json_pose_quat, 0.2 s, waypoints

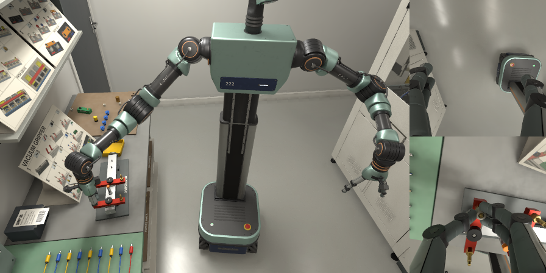R 489 -603 110, -5 -5 -100, -86 -51 7, 2, tips 0 -9 145, 12 10 147, -12 11 146. L 378 502 138, 0 0 -100, 0 -100 0, 126, tips 0 75 145, 12 -74 147, -12 -74 147. Base. Camera 1111 -115 1046, -75 -5 -66, -7 100 1
{"right": {"position": [0.489, -0.603, 0.110], "rotation": [0.035, 0.870, -0.493, -0.007], "gripper": 0.002, "thumb": [0.000, -0.009, 0.145], "index": [0.012, 0.010, 0.147], "middle": [-0.012, 0.011, 0.146]}, "left": {"position": [0.378, 0.502, 0.138], "rotation": [0.000, 1.000, 0.000, -0.001], "gripper": 0.126, "thumb": [0.000, 0.075, 0.145], "index": [0.012, -0.074, 0.147], "middle": [-0.012, -0.074, 0.147]}, "base": [0.000, 0.000, 0.000]}

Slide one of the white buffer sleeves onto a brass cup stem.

{"right": {"position": [0.489, -0.603, 0.106], "gripper": 0.000, "thumb": [0.000, -0.002, 0.141], "index": [0.012, 0.003, 0.143], "middle": [-0.012, 0.005, 0.144]}, "left": {"position": [0.378, 0.502, 0.139]}, "base": [0.000, 0.000, 0.001]}
